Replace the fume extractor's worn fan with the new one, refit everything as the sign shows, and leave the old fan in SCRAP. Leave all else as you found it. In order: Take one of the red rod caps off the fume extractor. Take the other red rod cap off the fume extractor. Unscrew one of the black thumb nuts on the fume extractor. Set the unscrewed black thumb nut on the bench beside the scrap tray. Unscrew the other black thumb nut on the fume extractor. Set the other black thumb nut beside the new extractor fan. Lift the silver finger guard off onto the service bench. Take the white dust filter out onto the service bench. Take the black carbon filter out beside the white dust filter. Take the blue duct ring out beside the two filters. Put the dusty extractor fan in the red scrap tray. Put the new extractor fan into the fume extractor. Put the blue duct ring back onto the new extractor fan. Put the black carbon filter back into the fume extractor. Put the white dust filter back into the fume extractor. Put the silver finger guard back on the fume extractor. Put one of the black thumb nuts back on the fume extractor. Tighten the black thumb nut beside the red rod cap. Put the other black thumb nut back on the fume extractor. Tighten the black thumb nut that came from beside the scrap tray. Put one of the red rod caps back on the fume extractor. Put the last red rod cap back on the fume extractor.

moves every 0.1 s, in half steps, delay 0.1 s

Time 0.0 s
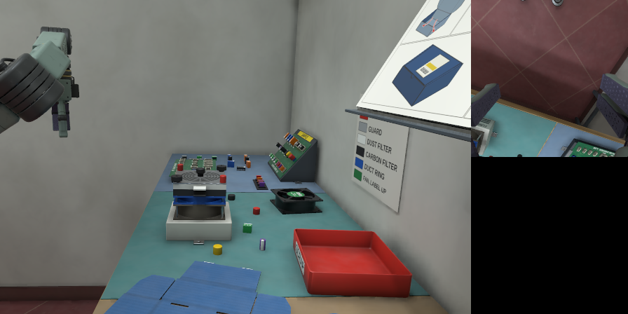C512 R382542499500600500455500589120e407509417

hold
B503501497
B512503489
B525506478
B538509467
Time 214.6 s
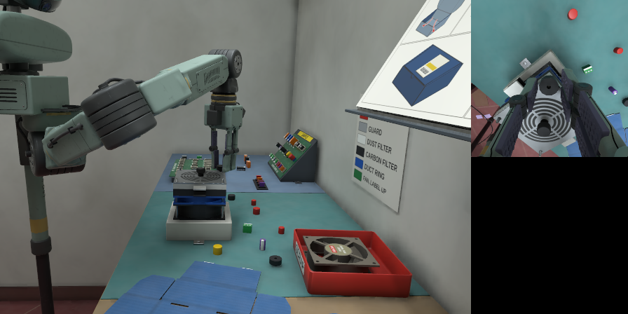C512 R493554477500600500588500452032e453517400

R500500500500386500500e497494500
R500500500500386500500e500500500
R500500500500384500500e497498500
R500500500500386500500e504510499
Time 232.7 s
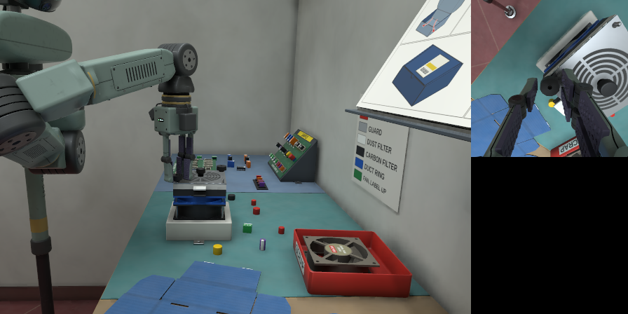C512 R469554449500600500557500582033e416517380

R500500500500394500500e502502499
R500500500500392500500e504504499
R500500500500390500500e519526496
R500500500500404500485e510516497
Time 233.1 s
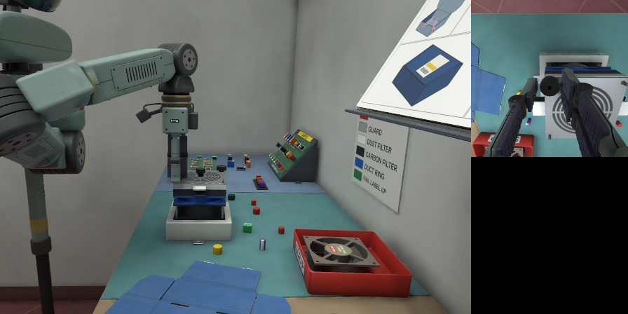C512 R469554449500600500484500599033e416518380

R500502500500480500500e482474506
R500500500500564500500
R500498500500604500500
R500498500500612500500e478466511
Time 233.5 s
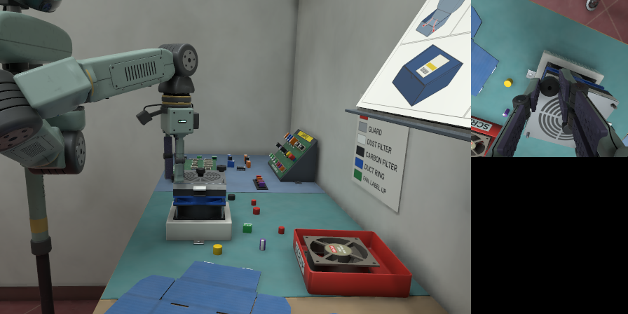C512 R469554449500600500467500594024e414514381

R500498500500614500500e495490503
R500498500500614500492e502504499
R500498500500612500500e500500500
R500498500500612500500e497494502
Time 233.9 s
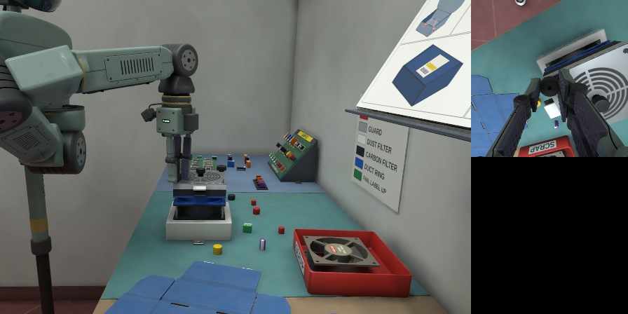C512 R469554449500600500546500589023e411510382

R500498500500612500500e500498500
R500498500500614500500e502502499
R500498500500614500500e503504500
R500498500500612500500e500500500
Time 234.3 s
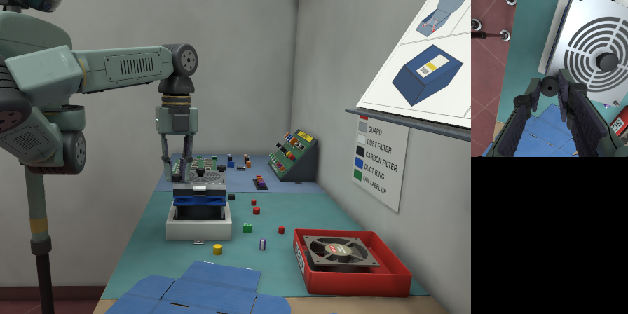C512 R469554449500600500596500527023e411510382

R500498500500612500500e497494502
R502498499500614500500e500498500
R502498499500612500500e500500500
R500498500500612500500e502502499
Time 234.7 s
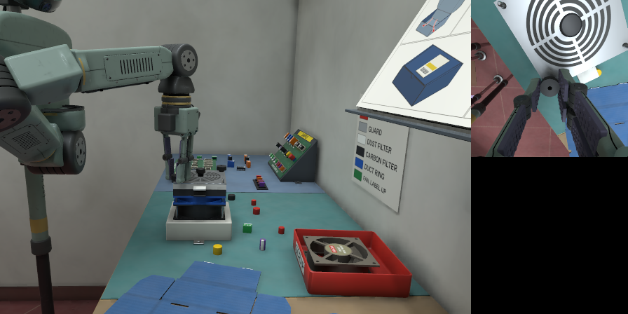C512 R469554449500600500586500448023e411510382

R499498498500612500500e500500500
R499498498500614500500e504506499
R499498498500614500500e500502500
R499498498500614500500e498496501
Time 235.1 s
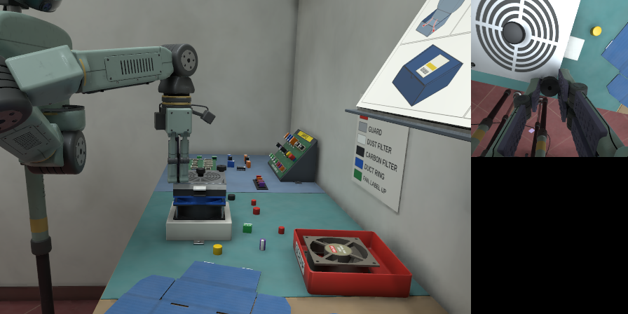C512 R469554449500600500521500402023e411510382

R499498498500612500500e498496501
R499498498500610500500e498498501
R499498498500612500500e502506499
R499498498500612500500e500502500
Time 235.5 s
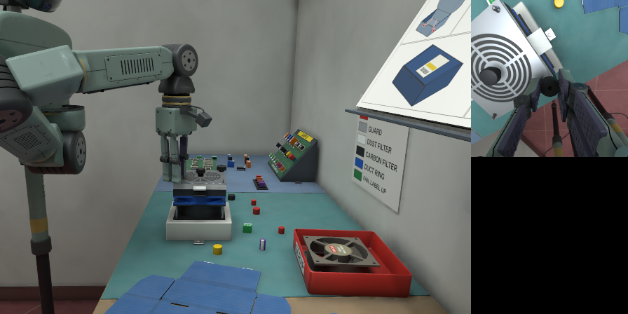C512 R469554449500600500443500418023e411510382

R499498498500614500500e496496501
R499498498500614500500e497496500
R497498500500610500500e497498500
R498498501500606500500e502502499
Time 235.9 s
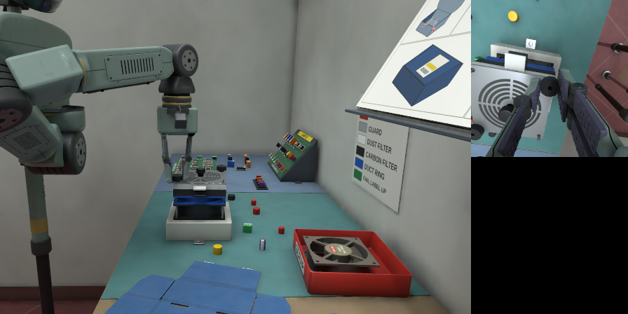C512 R469554449500600500401500485023e411510382

R498498501500566500500e502504499
R498498501500526500500
hold
hold
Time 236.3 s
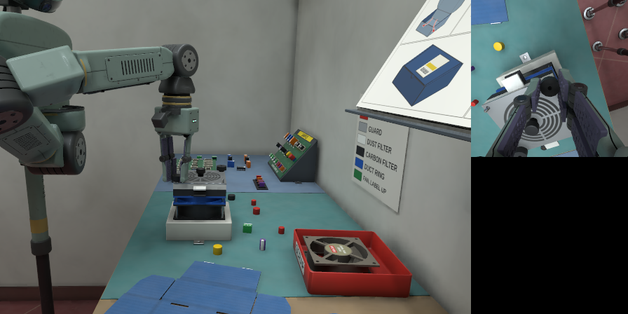C512 R469554449500600500406500535023e411510382

R498498501500454500510
R498498501500408500509e522532489
R498498501500386500500e525536490
R499498498500388500500e514522495
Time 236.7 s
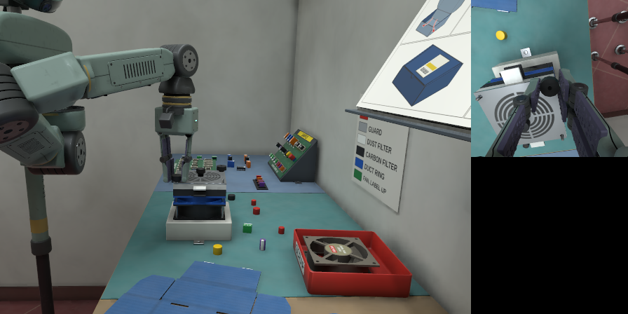C512 R469554449500600500400500504027e414514381

R500500500500386500500e508514497
R500500500500386500500e504506499
R500500500500388500500e500498500
R500500500500390500500e498496501
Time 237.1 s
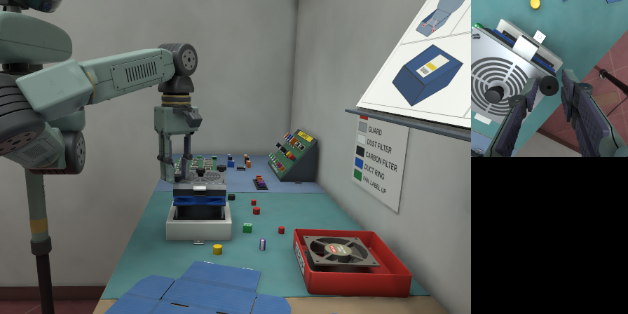C512 R469554449500600500429500429032e416517380

R500500500500386500500e497494502
R500500500500386500500e498498501
R500500500500388500500e503504500
R500500500500386500500e506508498
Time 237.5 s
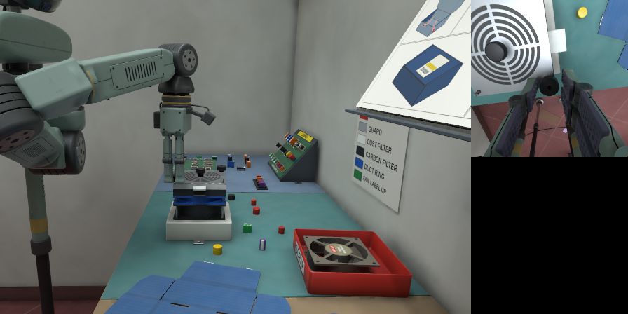C512 R469554449500600500502500400032e416517380

R500500500500388500500e500500500
R500500500500388500500e494490502
R500500500500388500500e494492502
R500500500500388500500e502504499
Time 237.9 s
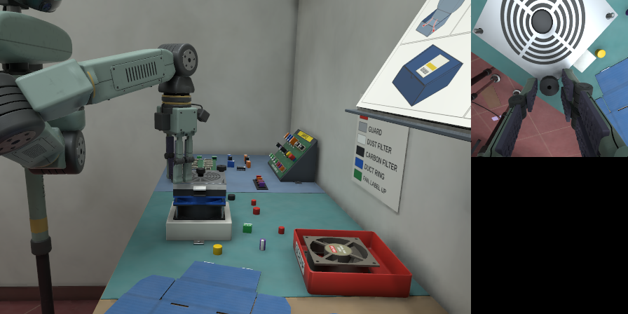C512 R469554449500600500575500434032e416517380

R500500500500388500500e504506499
R500500500500390500500e502502499
R500500500500386500500e500500500
R500500500500388500500e503504500
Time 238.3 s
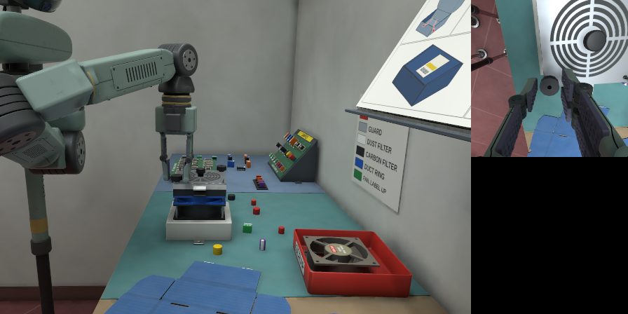C512 R469554449500600500600500510032e416517380

R500500500500388500500e500500500
R500500500500388500500e498496501
R500500500500388500500e496494501
R500500500500388500500e498498501
